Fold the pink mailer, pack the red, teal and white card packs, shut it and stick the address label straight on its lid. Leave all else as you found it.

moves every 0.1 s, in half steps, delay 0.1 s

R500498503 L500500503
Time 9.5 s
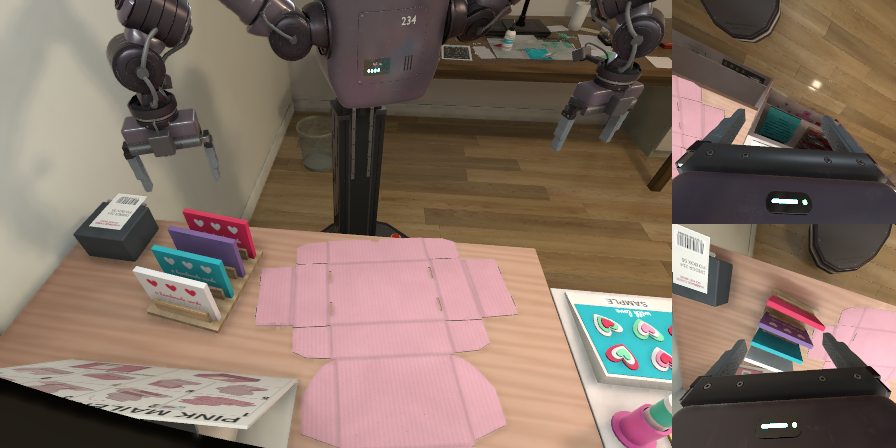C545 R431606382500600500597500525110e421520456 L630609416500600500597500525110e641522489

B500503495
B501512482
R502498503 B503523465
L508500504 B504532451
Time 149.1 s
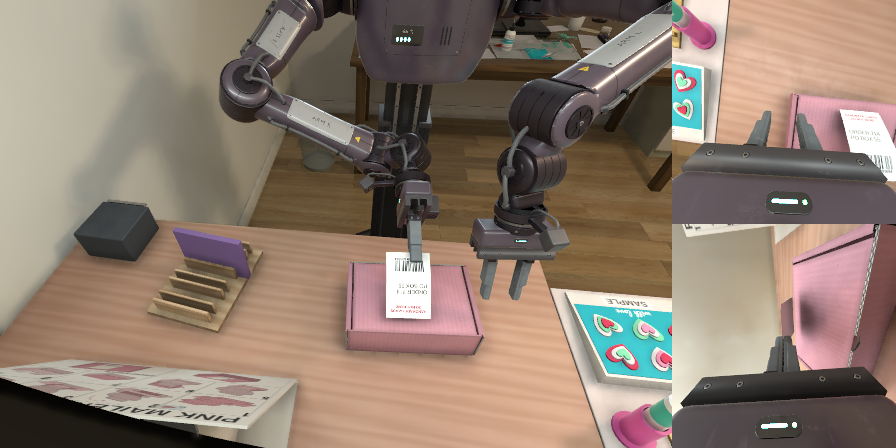C545 R537627349496540409501591540000e460578415 L566629334499595469400500503036e625538391

R507528509 L437514504
R504530515 L437516504
R502530516 L440516504
R502530516 L441516503
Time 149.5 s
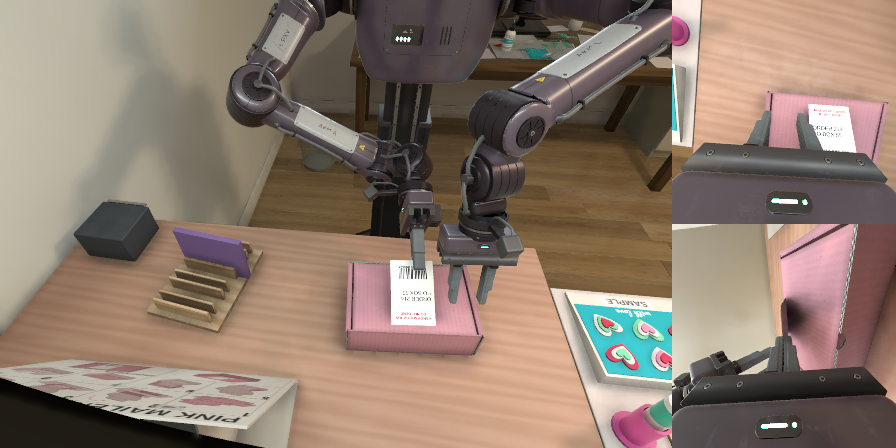C545 R538634351497541409501591541000e464579414 L552632334499595469400500504036e612540389

R501532514 L443520505500502500500
R502524512 L443524505
R501510507 L444526506
L458528505
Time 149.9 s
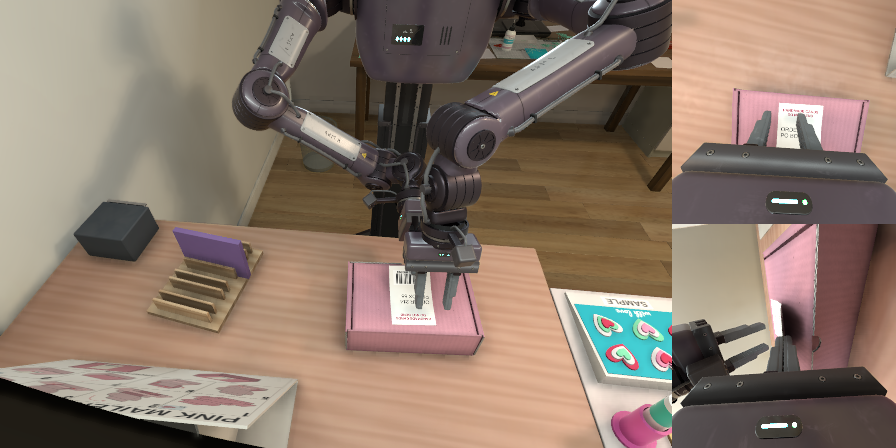C545 R539640353497541409501591541000e466581414 L539637334499595470400500505036e599545388

L481534505
R501498504500500500510 L497528502
R501498504500500500509 L504512502
hold
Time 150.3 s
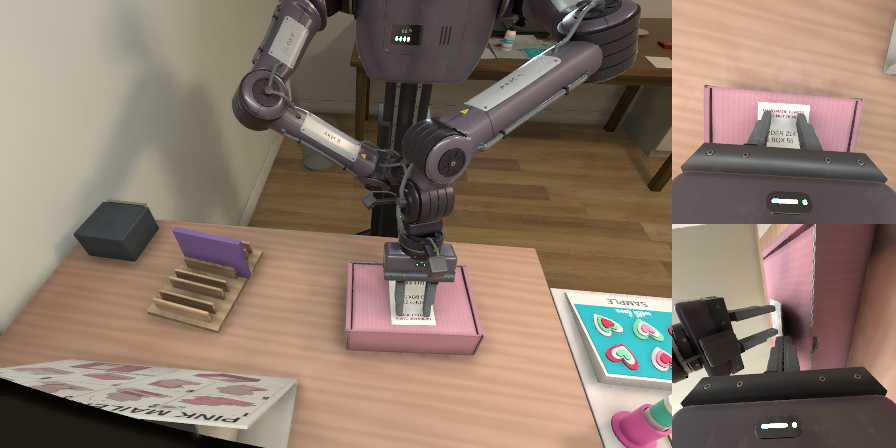C545 R538640353497540409501591540000e466581414 L535643335499595469400500505036e596548389

hold
hold
hold
hold
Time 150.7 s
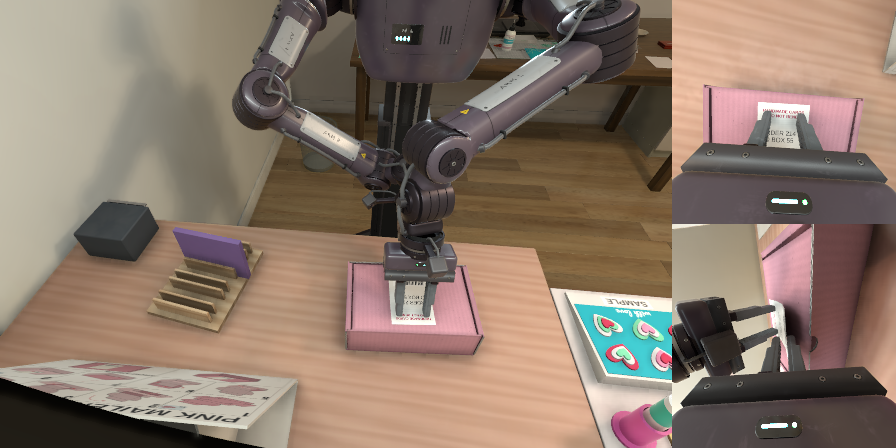C545 R539640353497541409501591541008e466581414 L535643335498595469400500505036e596548389

hold
R501500502e496512508
Re495534522
Re495552535
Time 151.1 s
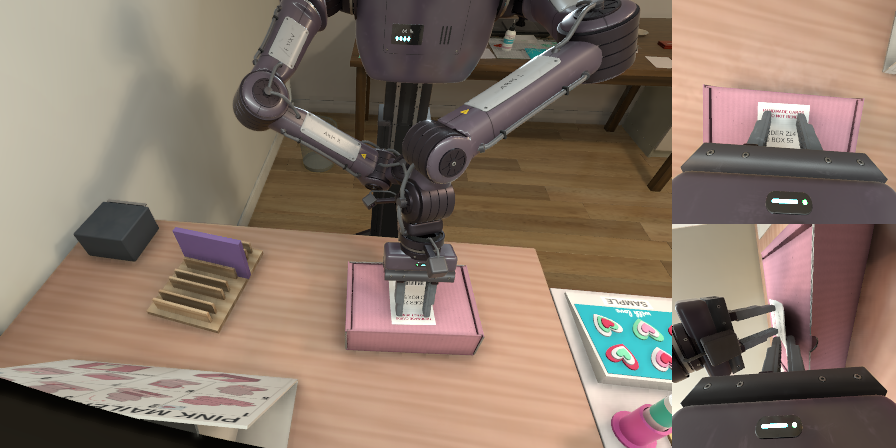C545 R539640353497541409501591541008e466584416 L535643335498595469400500505036e596548389

Re495556542
Re497556548
Re500556551
Re502554554
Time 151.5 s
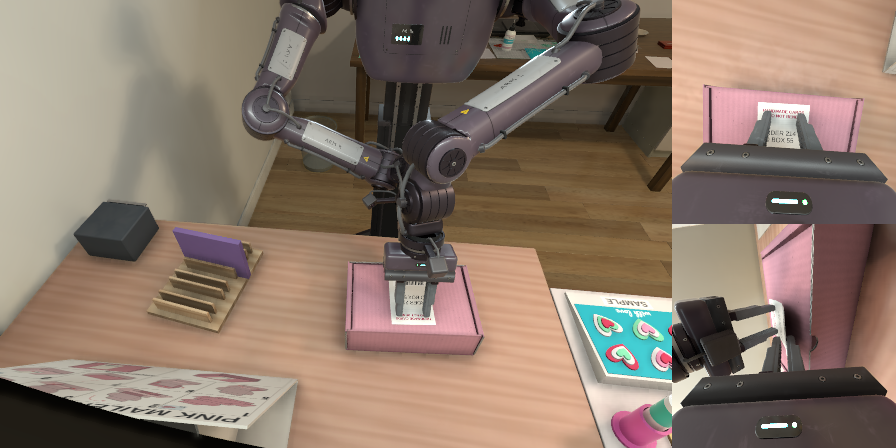C545 R539640353497541409501591541008e465596426 L535643335498595469400500505036e596548389

Re506552556
R503498500e510550558
Re516548559
Re520546561
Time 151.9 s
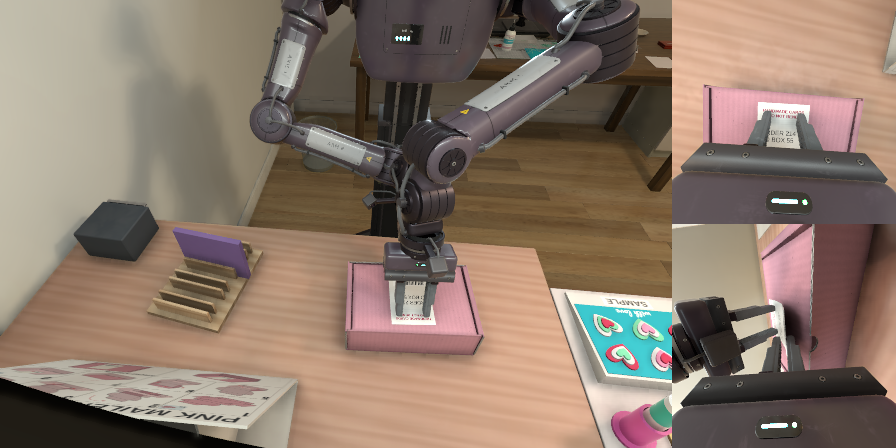C545 R539640353497541409501591541008e468608439 L535643335498595469400500505036e596548389

Re524544563
Re528540564
Re534534565
Re550542585
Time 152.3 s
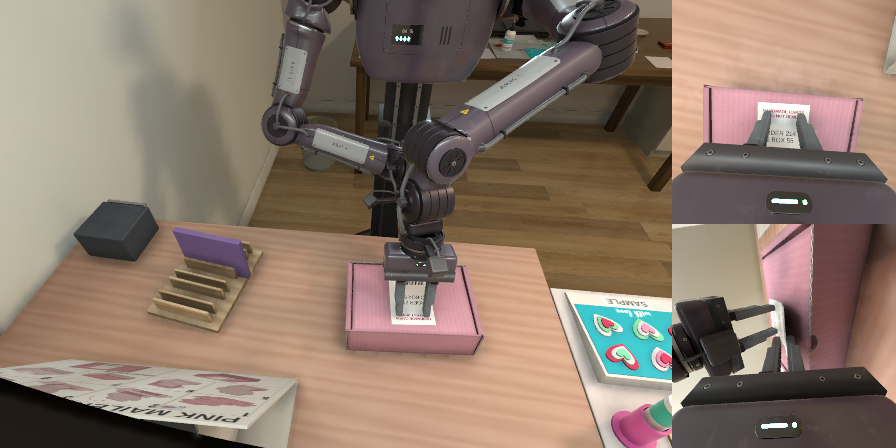C545 R539640353497541409501591541008e471613447 L535643335498595469400500505036e596548389

Re574554615
Re562532588
R501496507e551518564 L504506502
R501498543e526510561 L504492502
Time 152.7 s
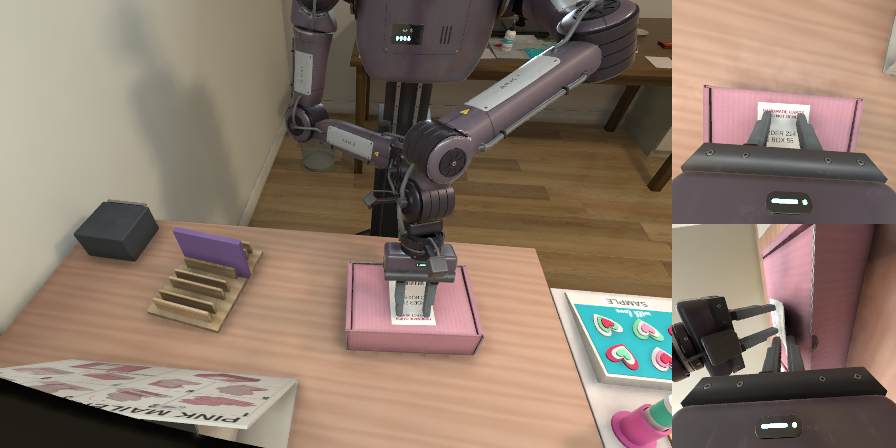C545 R539639354497541409501591541008e485622468 L535643335498595469400500505036e596548389

R499494572e495502558 L503478508
R477486561 L503476539
R452484536 L503490569
R439482520 L504514550
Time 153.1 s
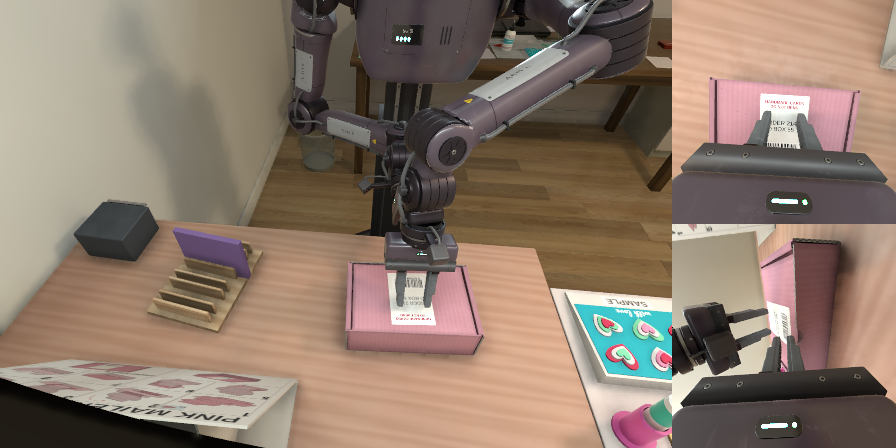C545 R533637365497541409501591541008e479621478 L535640342498595469400500505036e600546388

R440482514 L501530517
R439484513 L501524502
R438484516 L500504500
R440484517 L501490502
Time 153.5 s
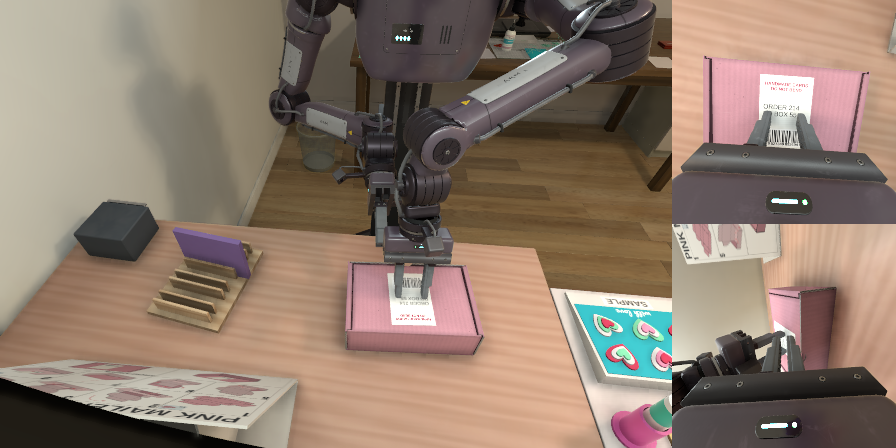C545 R520634369497541409501591541008e467617483 L535643344499595469400500505036e600548388

R444484514 L501476507
R467488510 L503476536e510480500
L507492566
R502498503 L507514551
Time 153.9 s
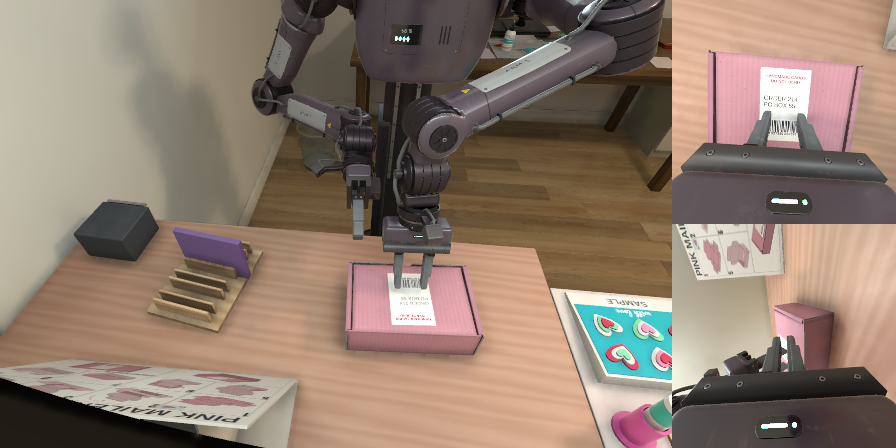C545 R512631371497541409501591541008e459613486 L535640352499595469400500505036e603544388

L504528518
L501522502
hold
hold
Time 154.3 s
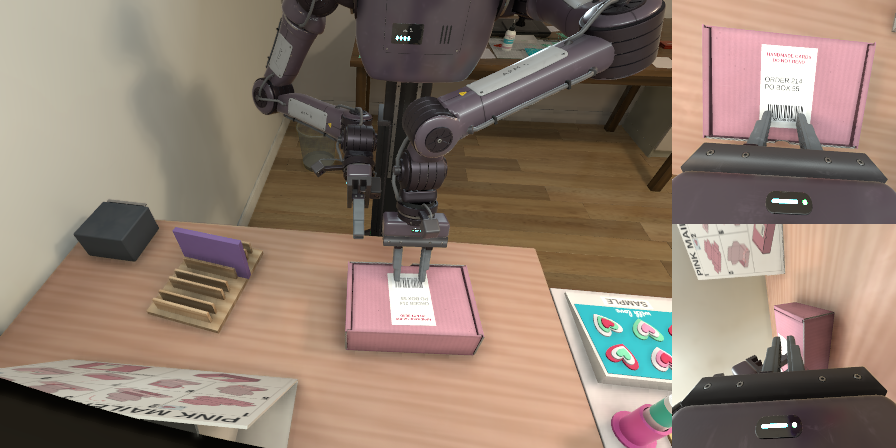C545 R512631371497541409501591541008e459613486 L536643354499595469400500505036e603547388

R501498502500500500540 L507462502
R501498502500500500540 L519424505
R502498503498500501540 L550424511
R504498505498500501540 L582446519
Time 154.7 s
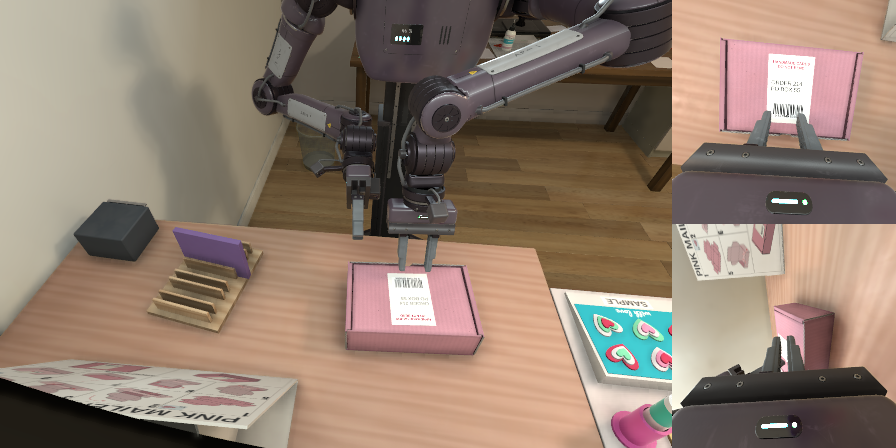C545 R512632370497540409501591540008e459613486 L541632355499595469400500505036e610540389

R504498505500500500540 L596460521
R504498502500500500540 L597466520e593476523
R500500500500500500530 L595466519e595476532
L587468520e584482535
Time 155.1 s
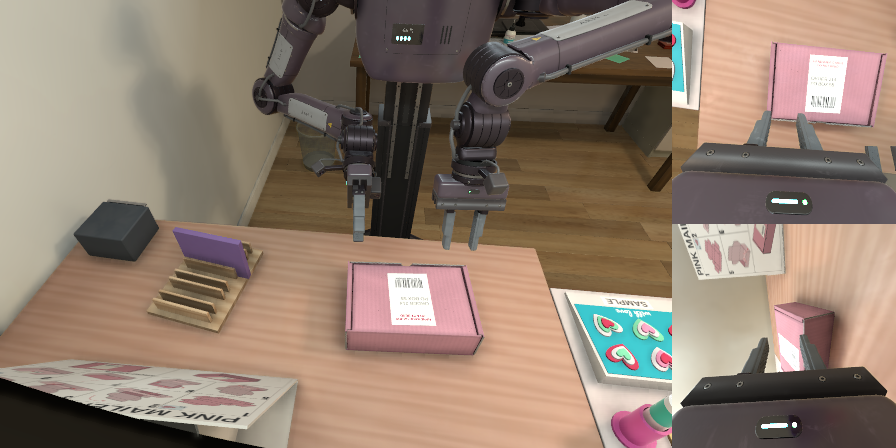C545 R512632370497540409501591540052e459613486 L562624359498595469400500505036e631535394

R500498503 L552482515e549490523
L518494506
hold
hold
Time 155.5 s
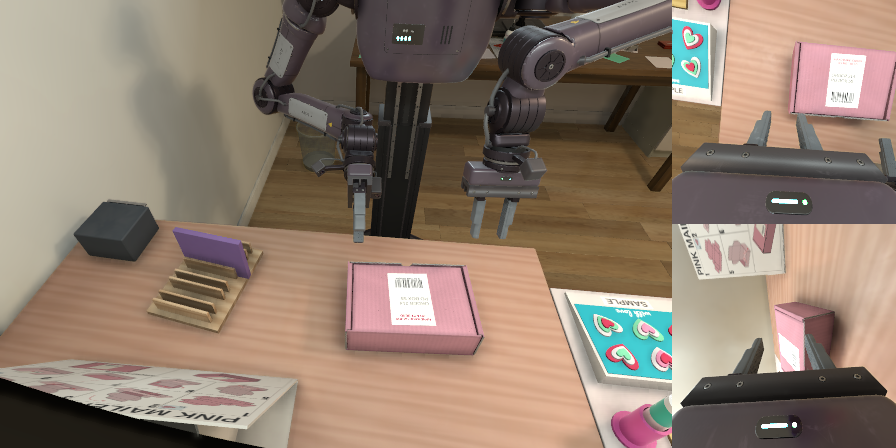C545 R512631371497540409501591540060e459613486 L569621361498595469400500505036e638533397

hold
hold
hold
hold
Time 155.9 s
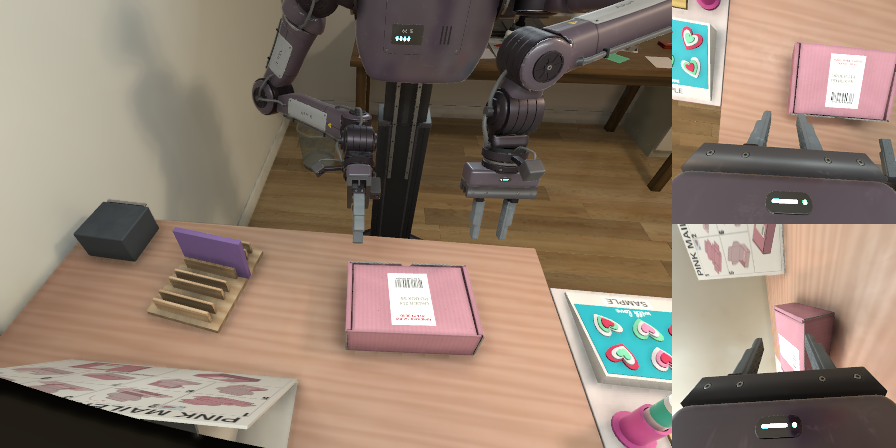C545 R512631371497540409501591540060e459613486 L569621361499595469400500505036e638533397

hold
hold
hold
hold
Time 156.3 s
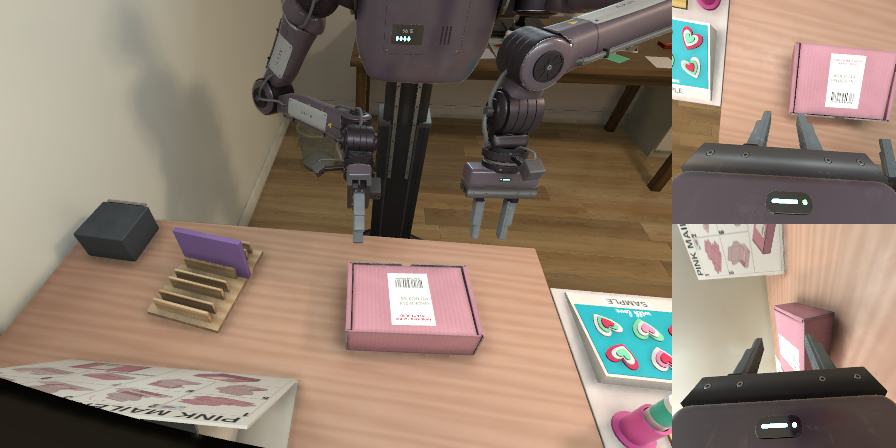C545 R512631370497540409501591540060e459613486 L569621360499595469400500505036e638533397

hold
hold
hold
hold
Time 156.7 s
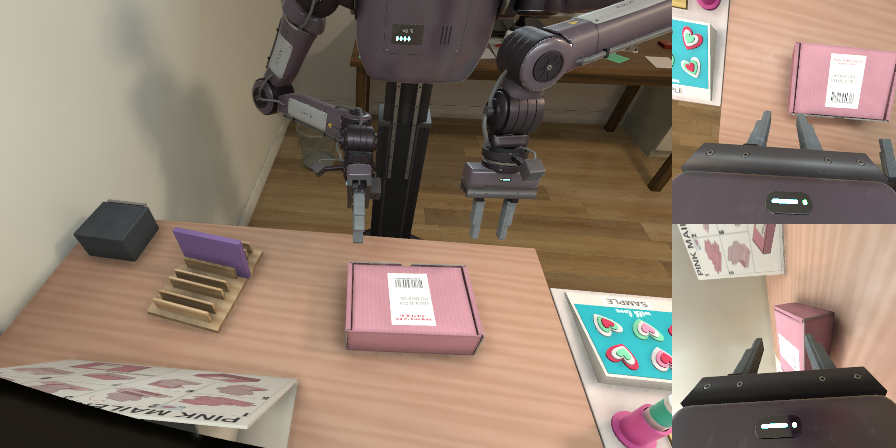C545 R512631371497540409501591540060e459613486 L569621360499595469400500505036e638533397

done
